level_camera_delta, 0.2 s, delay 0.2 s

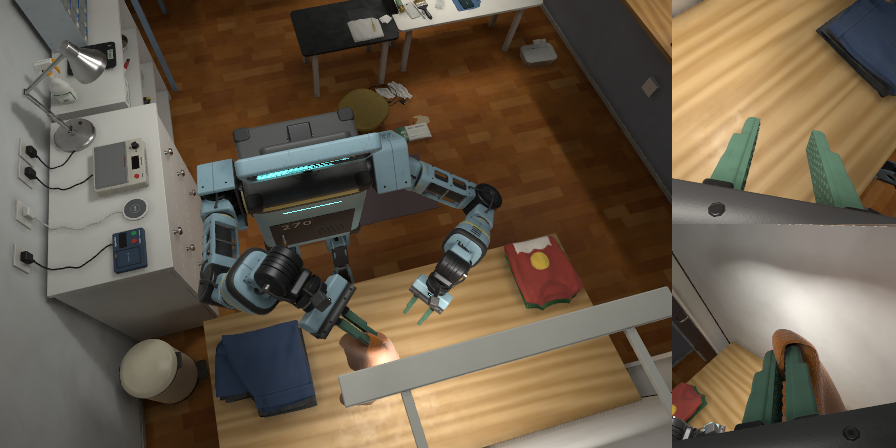R 56 856 182, 78 40 -48, -52 -1 -86, 5. L 225 1332 343, -42 79 -45, -76 -3 65, 41. Base. Camera 2414, 0 90 44, 100 1 0

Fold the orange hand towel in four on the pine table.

R500500500500500500501 L497509478485513520503 B500500500
